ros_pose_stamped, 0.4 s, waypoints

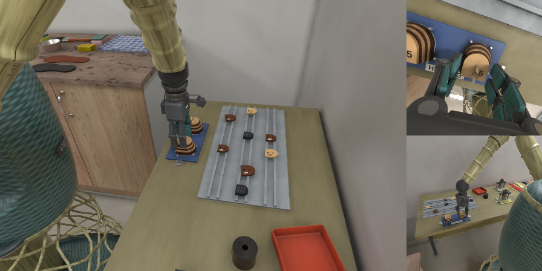R 510 124 56, 1 -1 -100, -29 -96 0, 53. Base. Camera 535 -573 591, 5 79 -61, 99 -10 -4
pose: {position: {x: 0.5098, y: 0.1236, z: 0.0561}, orientation: {x: 0.989, y: -0.148, z: 0.003, w: 0.003}}
gripper: {position: 0.0532}
base: {forward: 0.0000, left: 0.0000, turn_left: 0.000}

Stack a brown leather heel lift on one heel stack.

pose: {position: {x: 0.5180, y: 0.1303, z: 0.0976}, orientation: {x: 0.990, y: -0.144, z: 0.003, w: 0.003}}
